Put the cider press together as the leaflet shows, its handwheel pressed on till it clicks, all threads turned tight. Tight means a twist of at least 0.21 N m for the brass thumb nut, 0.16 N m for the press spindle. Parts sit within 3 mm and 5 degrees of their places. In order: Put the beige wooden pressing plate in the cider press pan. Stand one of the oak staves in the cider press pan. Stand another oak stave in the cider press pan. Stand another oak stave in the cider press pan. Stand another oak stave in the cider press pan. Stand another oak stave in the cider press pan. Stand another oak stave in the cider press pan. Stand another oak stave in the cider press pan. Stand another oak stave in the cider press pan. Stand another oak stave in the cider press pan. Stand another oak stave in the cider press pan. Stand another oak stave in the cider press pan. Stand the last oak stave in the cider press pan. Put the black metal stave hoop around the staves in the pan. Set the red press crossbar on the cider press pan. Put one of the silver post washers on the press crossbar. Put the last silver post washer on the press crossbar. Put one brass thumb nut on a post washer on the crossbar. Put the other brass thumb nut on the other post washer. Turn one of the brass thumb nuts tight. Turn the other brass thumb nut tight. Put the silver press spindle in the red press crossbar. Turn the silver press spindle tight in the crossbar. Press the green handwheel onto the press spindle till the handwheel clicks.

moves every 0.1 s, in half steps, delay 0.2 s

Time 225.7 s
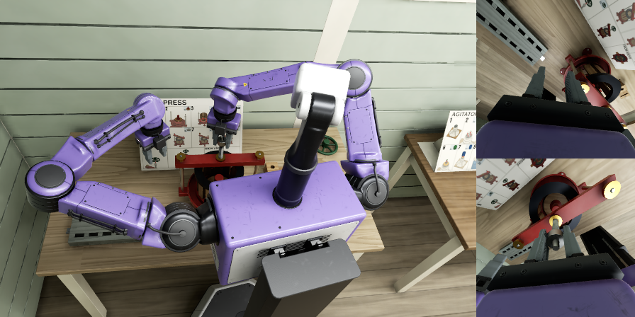C551 R503716436500600500594500466031e582634427 L450727425500600499574500568041e411664351

R500498494500644500500
R499498496500642500500e483476464
R499498496500642500500
R499498496500618500500
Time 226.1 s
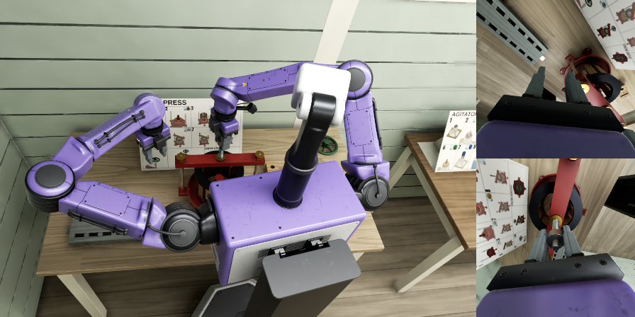C551 R503716436500600500542500409031e580630423 L450726425500600499574500568041e411664351

R500498497500578500500
hold
hold
hold
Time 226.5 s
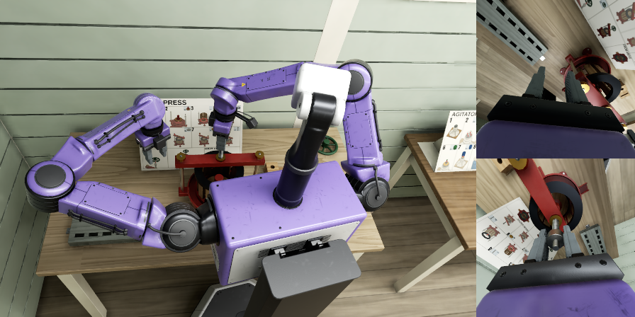C551 R503716435500600500477500403031e578627417 L450726425500600500574500568041e411664351

hold
R499498499500500500510
hold
hold
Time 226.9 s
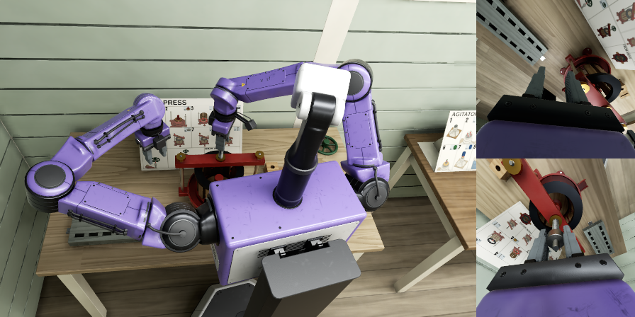C551 R503716435500600500471500404031e578627417 L450727425500600500574500568041e411664351

hold
R500500500500492500500
R501500501500456500500
R501500499500414500500
